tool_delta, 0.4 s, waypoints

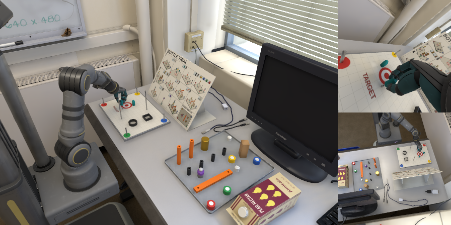R -266 742 1103, 0 100 0, 56 0 83, 9, tips 12 28 104, 20 49 105, 5 50 105. Base. Camera 1541, -1 60 80, 100 1 0

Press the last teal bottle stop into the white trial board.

R502500508500500500491t500504499i499499500m500498499 B500500500
